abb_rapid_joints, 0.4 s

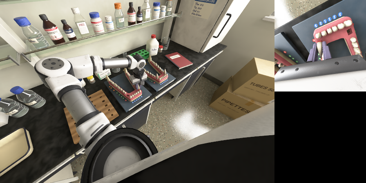R joints -31 106 102 112 79 73 -86, 660 -185 80, 0 0 -100, -13 99 0, 16. Torso joints 627. Base. Camera 240 -25 611, 57 -21 -79, -34 -94 0
MoveAbsJ [-30.7,106.0,101.6,112.4,79.1,73.5,-86.0], vmax, fine, tool0;
g_MoveTo 15.6;
Set_torso [626.5];
Set_base [0.0,0.0,0.0];

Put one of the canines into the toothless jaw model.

MoveAbsJ [-30.4,105.1,102.9,112.3,80.4,72.6,-86.4], vmax, fine, tool0;
g_MoveTo 10.9;
Set_base [-0.1,0.1,0.0];
